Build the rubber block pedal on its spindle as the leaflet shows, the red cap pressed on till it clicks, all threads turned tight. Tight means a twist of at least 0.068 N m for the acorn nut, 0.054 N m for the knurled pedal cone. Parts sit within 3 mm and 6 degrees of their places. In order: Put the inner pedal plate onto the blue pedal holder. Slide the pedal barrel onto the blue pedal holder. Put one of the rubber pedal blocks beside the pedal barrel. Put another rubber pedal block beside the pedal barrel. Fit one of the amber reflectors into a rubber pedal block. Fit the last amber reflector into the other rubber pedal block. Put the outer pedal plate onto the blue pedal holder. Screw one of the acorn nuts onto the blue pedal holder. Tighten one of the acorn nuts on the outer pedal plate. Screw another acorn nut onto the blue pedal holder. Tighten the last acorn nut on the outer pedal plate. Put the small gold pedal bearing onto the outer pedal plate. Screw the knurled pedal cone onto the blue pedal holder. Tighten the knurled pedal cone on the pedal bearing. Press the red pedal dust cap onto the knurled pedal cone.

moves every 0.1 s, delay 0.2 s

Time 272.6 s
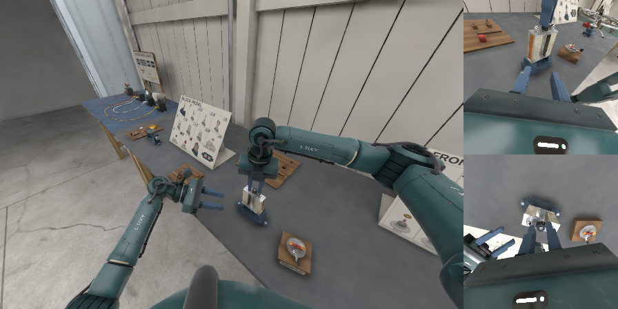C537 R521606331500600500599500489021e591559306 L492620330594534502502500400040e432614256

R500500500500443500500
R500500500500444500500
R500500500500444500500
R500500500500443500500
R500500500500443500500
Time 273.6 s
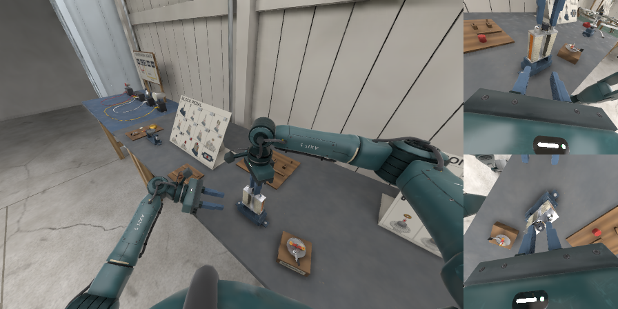C537 R521606331500600499472501596021e591556307 L492620330594534502502500400040e432614256

R500500500500443500500
R500500500500443500500
R500500500500444500500
R500500500500444500500
R500501500500451500500
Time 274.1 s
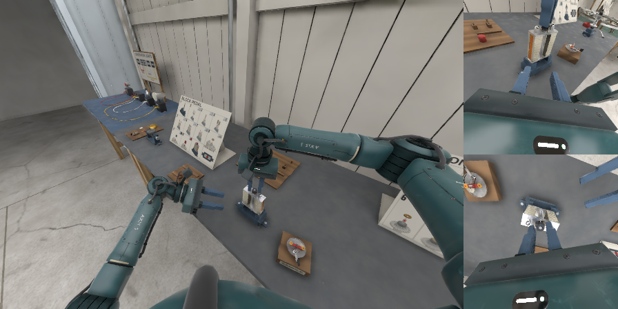C537 R521606331500600499401500514021e592555307 L492620330594534502502500400040e432614256

R500502500500465500500
R500502500500480500500
R500501500500492500500
R500501500
hold
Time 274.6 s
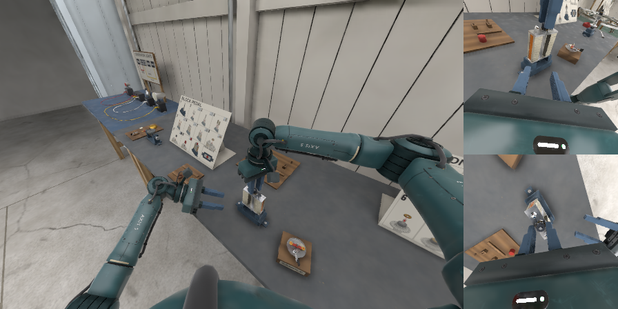C537 R521607331500600499412499452021e592554307 L492620330594534502502500400040e432614256

hold
R500500500500500500478
hold
hold
hold
R500500500500507500500e501496500
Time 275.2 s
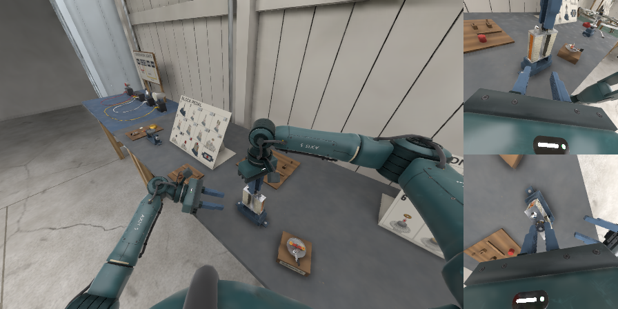C537 R521607331500600499413499451016e592554307 L492620330594534502502500400040e432614256

R500500500500520500500
R500500500500535500500
R500500500500547500500
R500500500500553500500
R500500500500555500500
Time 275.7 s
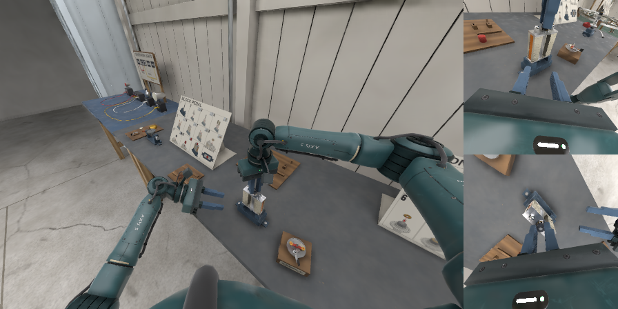C537 R521607331500600499403499477015e592554307 L492620330594534502502500400040e432614256

R500500500500556500500
R500500500500556500500
R499500500500556500500
R499500500500556500500
R499500500500556501500e500500500
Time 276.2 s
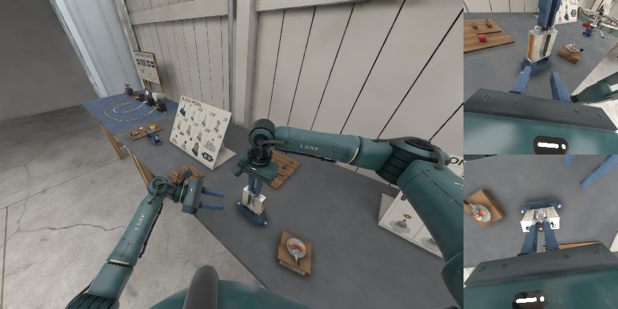C537 R521607331500600500428500569015e592556307 L492620330594534502502500400040e432614256

R499500500500555501500
R499500500500547500500
R499500500500533500500
R499500501500523501500
R499500501500519501500
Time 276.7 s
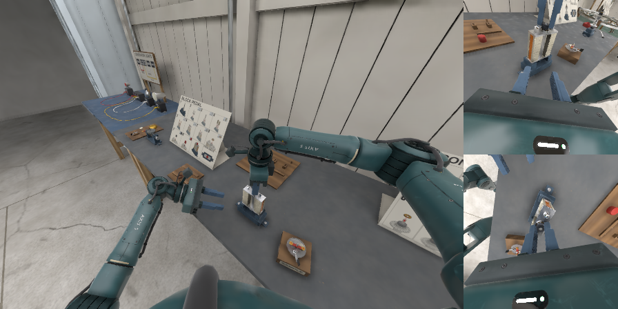C537 R521607331500600499516501599015e591557307 L492620330594534502502500400040e432614256

R499500501500518500500
R499500501500518500500
R499500501500526500500
R499500501500541501500
R499500501500544501500
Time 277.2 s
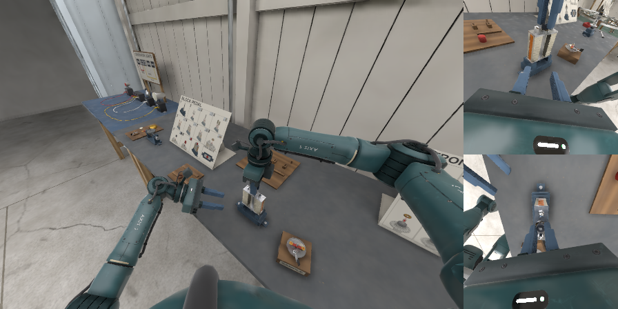C537 R521607331500600499551501586015e591557307 L492620330594534502502500400040e432614256

R499500501501533500500
R499500501500522500500
R499500501500519500500
R499500501500518500500
R499500501501518501500
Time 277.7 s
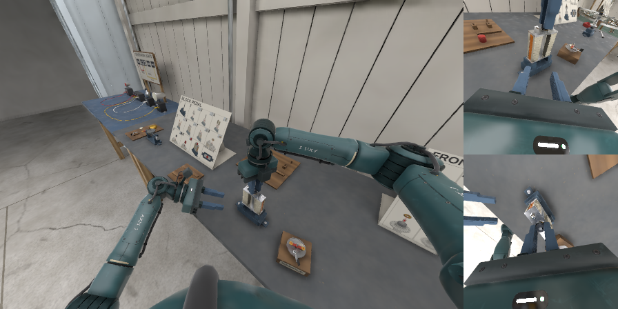C537 R521607331500600499590500544015e591559306 L492620330594534502502500400040e432614256

R500500501501526500500
R500500501500541500500
R500500501500552500500e500500500
R500500501500555500500
R500500501500556500500
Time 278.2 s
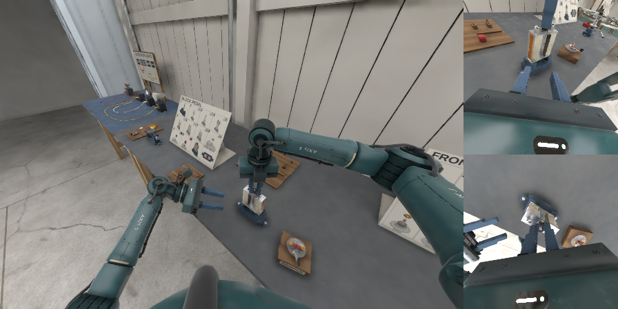C537 R521607331500600499600500494015e591560306 L492620330594534502502500400040e432614256

R500500501500556500500
R500500501500556500500
R500500501500555500500
R500500501500548500500
R500500501500534500500
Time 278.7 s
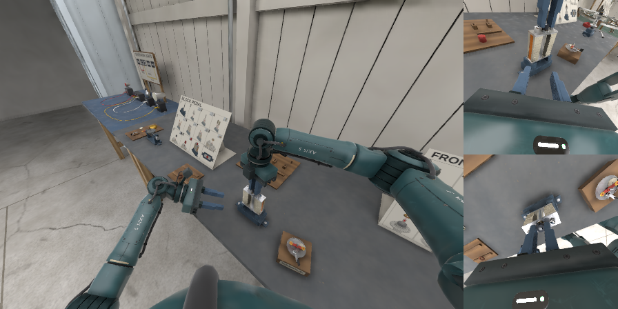C537 R521607331500600499547499412015e591562306 L492620330594534502502500400040e432614256

R500500501500519500510
R500500500500508500507
hold
hold
R500499500500495500500
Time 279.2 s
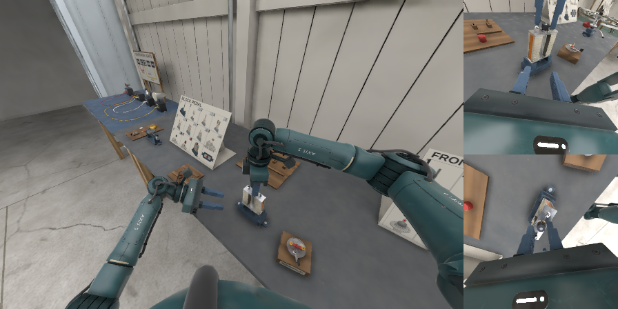C537 R521607331500600499495499400022e590563306 L492620330594534502502500400040e432614255

R500497500500488500500
R500497500500474500500
R500498500500459500500
R500500500500449500500
R500500500500445500500
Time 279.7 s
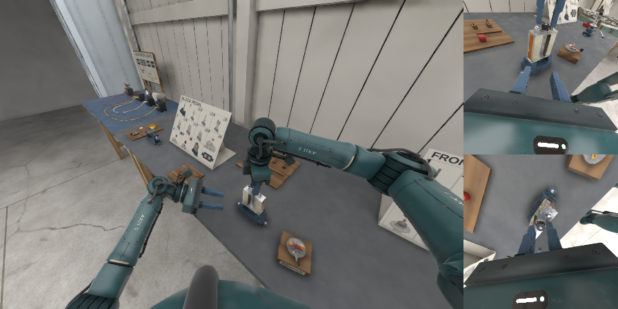C537 R521607331499600499507499400022e590563306 L492620330594534502502500400040e432614256

R500500500501444500500
R500500501501445500500
R500500500500445500500
R500500500500444500500
R500500500500444500500
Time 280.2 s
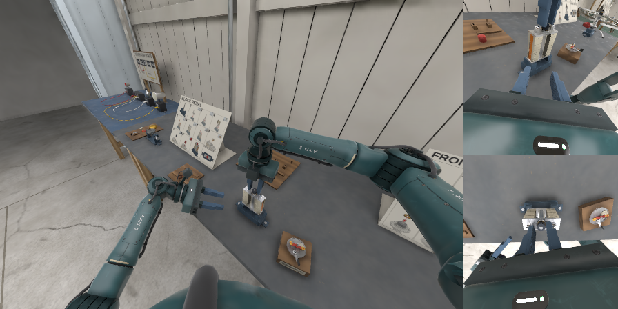C537 R521607331500600500590500456022e591561306 L492620330594534502502500400040e432614256

R500500500500444500500
R500500500500445500500
R500500500500445500500
R500500500500445500500e503493500
R500500500500445500500
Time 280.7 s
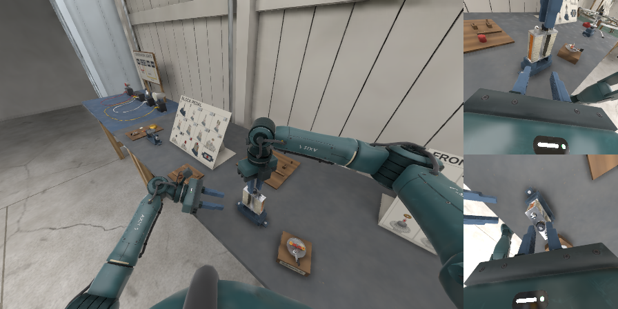C537 R521607331500600499589501545022e591559306 L492620330594534502502500400040e432614256

R500499500500444500500
R500500500500444500500
R500500500500445500500
R500500500500445500500
R500500500500453501500
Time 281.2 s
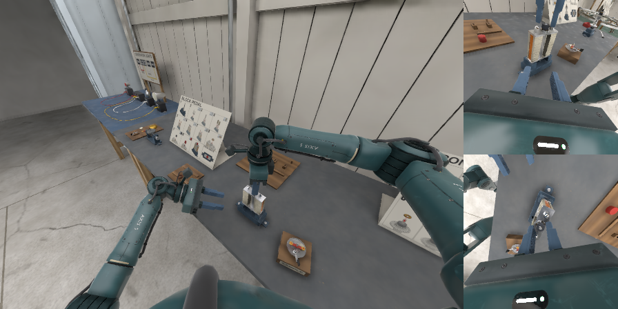C537 R521606332500600499510501600022e591556307 L492620330594534502502500400040e432614256

R500500500500466500500
R500500500500477500500
R500500500500481500500
R500500500500482500500
R500500500500482500500
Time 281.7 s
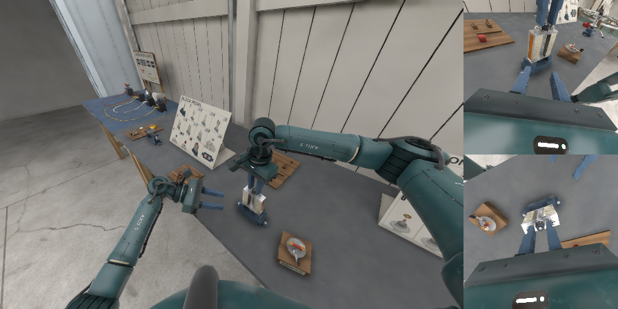C537 R521607331500600500435500576022e591555307 L492620330594534502502500400040e432614256

R500500500500474500500
R500500500500460500500
R500501500500457500500
R500503500500467500500
R500503500500480500500
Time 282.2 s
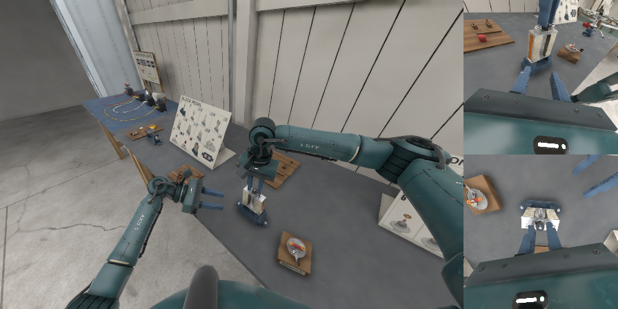C537 R521606331499600499406500534022e592555307 L492620330594534502502500400040e432614256

hold
R500500500500498500500
hold
hold
R500500500500500500478
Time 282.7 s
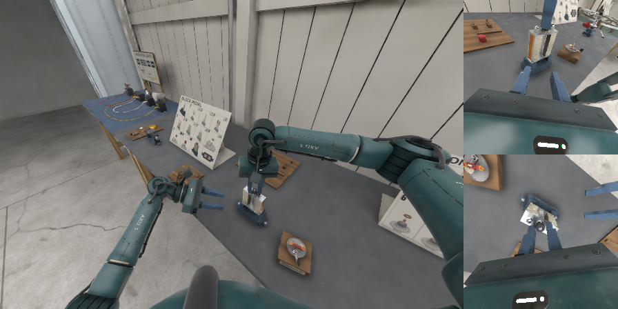C537 R521607331499600499400499501022e592555307 L492620330594534502502500400040e432614256

hold
hold
hold
R500500500500508500500
R500500500500521500500
R500500500500535500500
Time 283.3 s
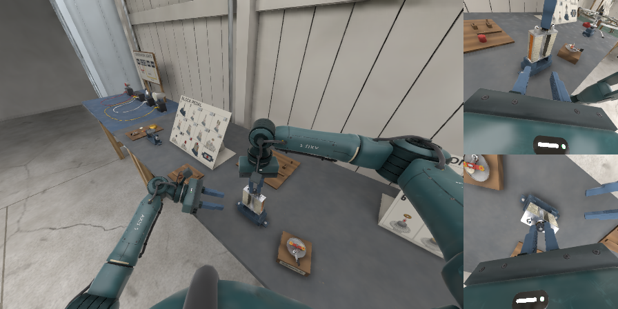C537 R521607331500600499400500502015e592555307 L492620330594534502502500400040e432614256

R500500500500547500500
R500500500500554500500
R499500500500557500500e500500500
R499500500500557500500
R499500500500557500500
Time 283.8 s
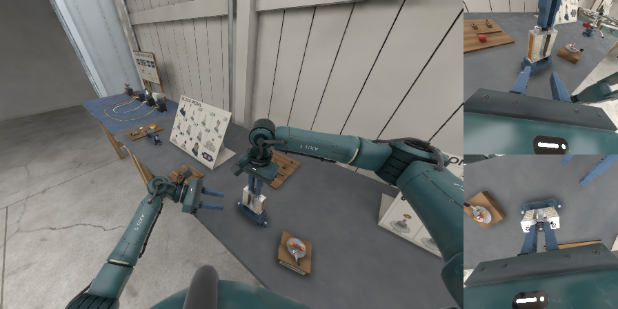C537 R521607331500600499429500571015e592556307 L492620330594534502502500400040e432614256

R499500500500557500500
R499500500500557500500
R499500500500557500500
R499500501500557501500
R499500501500558501500
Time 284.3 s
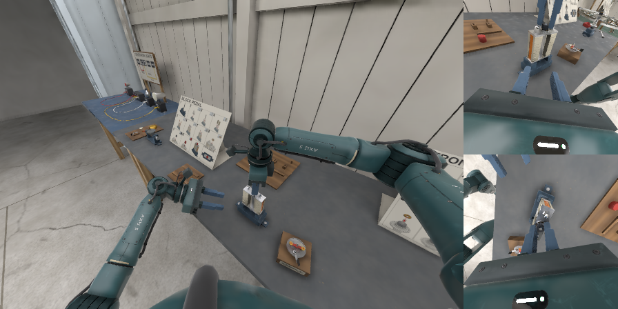C537 R521608331500600499525501597015e591557306 L492620330594534502502500400040e432614256

R499500501500557500500e500501500
R499500501500552500500
R499500501500544500500
R499500501500535500500
R499500501500527500500
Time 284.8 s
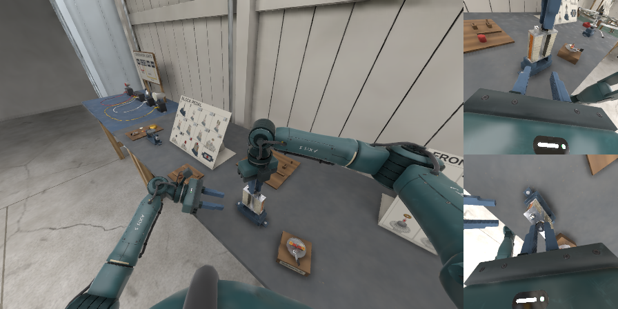C537 R521607331500600499595501532015e591559306 L492620330594534502502500400040e432614256

R500500501501522500500
R500500501501519500500
R500500501500517500500
R500500501500516500500
R500500501500515500500
